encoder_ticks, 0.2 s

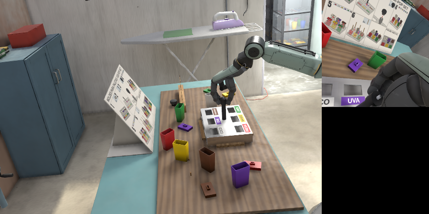R joints 27 10 99 -11 -74 18, 571 -275 148, 0 0 -100, 70 -71 0, 17, tips 18 37 148, 30 74 149, 8 72 149, -14 51 67. Torso joints 782. Base. Camera 986 843 724, -12 -89 -44, -97 19 -12
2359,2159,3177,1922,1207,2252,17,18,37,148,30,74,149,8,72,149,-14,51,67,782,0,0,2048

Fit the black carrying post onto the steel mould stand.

2310,2180,3147,1795,1153,2469,3,23,58,141,29,64,146,8,65,146,-14,52,67,782,0,0,2048
